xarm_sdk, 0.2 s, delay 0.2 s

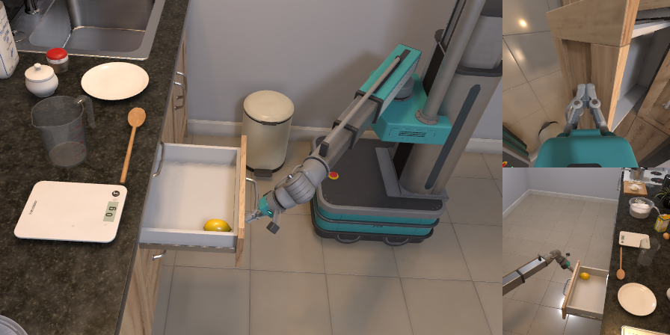R 611 676 689, 67 0 -75, 75 -1 67, 0. Camera 681 1601 1808, -5 -71 -70, -100 -1 8
arm.set_servo_cartesian([611.0, 675.8, 689.5, 138.2, -0.1, 89.5])
arm.set_gripper_position(0)

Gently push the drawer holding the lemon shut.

arm.set_servo_cartesian([656.7, 675.1, 689.1, 138.1, -0.1, 89.5])
arm.set_gripper_position(4)
